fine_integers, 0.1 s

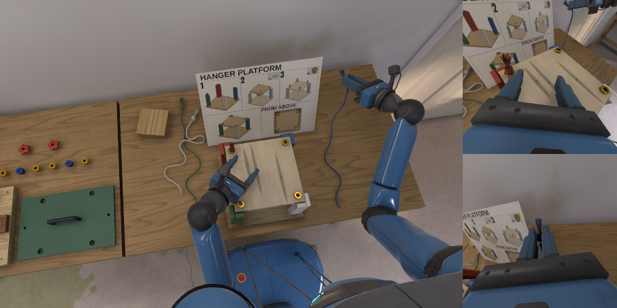R 665 -289 1090, 82 38 -42, 32 -92 -22, 14. L 432 96 1070, 63 -61 -47, -70 -72 0, 64. Base. Camera 175 172 1940, 33 -5 -94, -16 -99 -1
66454,-28851,109036,-23724,-2276,-14348,1436,43196,9564,107028,22327,-9042,13328,6434,0,0,0

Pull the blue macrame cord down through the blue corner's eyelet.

62269,-28998,114997,-23288,-3167,-14681,1105,43190,9571,107029,22335,-9040,13329,6434,-1,6,-1
